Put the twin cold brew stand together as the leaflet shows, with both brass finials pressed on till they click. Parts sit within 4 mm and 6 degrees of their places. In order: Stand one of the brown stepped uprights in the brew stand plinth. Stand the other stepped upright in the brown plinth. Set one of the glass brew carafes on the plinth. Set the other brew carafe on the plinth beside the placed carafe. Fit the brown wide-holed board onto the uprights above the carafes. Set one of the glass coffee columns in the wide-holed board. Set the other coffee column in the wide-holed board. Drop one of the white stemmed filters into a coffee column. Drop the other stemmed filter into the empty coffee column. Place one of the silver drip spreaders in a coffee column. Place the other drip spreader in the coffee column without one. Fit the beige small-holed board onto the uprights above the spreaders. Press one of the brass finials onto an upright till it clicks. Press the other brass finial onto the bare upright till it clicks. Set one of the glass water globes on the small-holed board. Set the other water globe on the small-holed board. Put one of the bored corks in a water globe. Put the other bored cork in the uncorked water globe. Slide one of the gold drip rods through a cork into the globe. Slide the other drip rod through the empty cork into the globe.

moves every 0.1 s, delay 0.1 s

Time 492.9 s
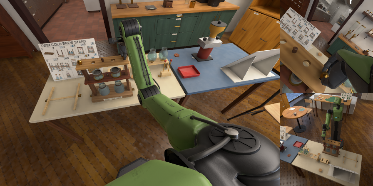C552 R477591389498600506465494594014t515533624i524562625m506562625r490543555e511595318 E475552

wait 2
Rt501509498i499496499m500496499
Rt499500500i500499500m500499500
R500497499t500499500i500501500m500501500
Rt500498500i500503500m500503500
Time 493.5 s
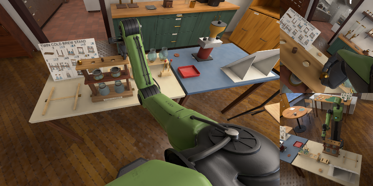C552 R477590389498600506466494594017t515531625i524563625m506562625r490543555e511595318 E475552

Rt501497500i500504500m500504500
Rt500492500i500508500m500508500r500499503
Rt500484500i500515500m500515500r500498506
Rt500478500i500521500m500522500r500497506
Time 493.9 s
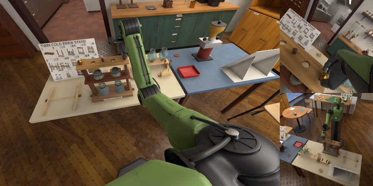C552 R477590389498600506466493594029t515525625i524569625m506569625r490542557e511594318 E475552

Rr500499506
Rr500500505
hold
Rr500500502
